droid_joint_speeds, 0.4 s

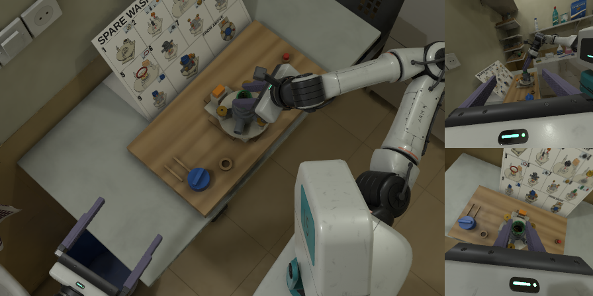R joints 126 81 -105 137 -103 79 51, 440 -309 193, 61 0 -79, 9 -99 7, 36. L joints 39 38 -5 109 -60 76 -42, 432 107 328, 7 -100 -7, -99 -6 -9, 128. Torso joints 342. Camera 90 216 1493, 22 -28 -93, -81 -58 -2

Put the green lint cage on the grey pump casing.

[-0.02, 0.12, 0.02, -0.06, 0.10, -0.10, -0.10, 0.99, 0.00, 0.00, 0.00, 0.00, 0.00, 0.00, 0.00, 0.00, 0.000]
